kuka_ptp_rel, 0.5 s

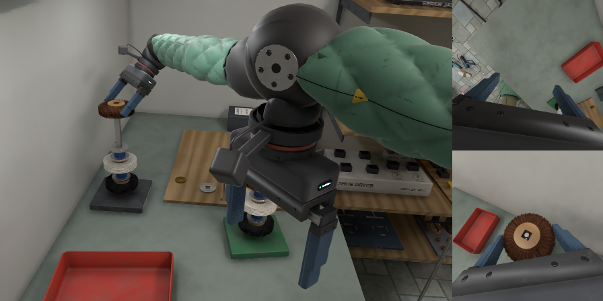R joints 101 16 98 89 -57 -91 73, 660 -914 318, 71 0 -71, 0 -100 0, 98. L joints 106 12 -89 78 104 -97 67, 825 -125 475, 0 0 -100, 0 -100 0, 110. Torso joints 718. Base. Camera 1091 112 777, -56 -68 -48, -79 61 6

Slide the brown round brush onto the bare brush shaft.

R: PTP_REL {A1 -3.32, A2 0.69, A3 3.34, A4 -0.45, A5 2.96, A6 1.59, A7 -2.06}
R: GRIP(87.8)
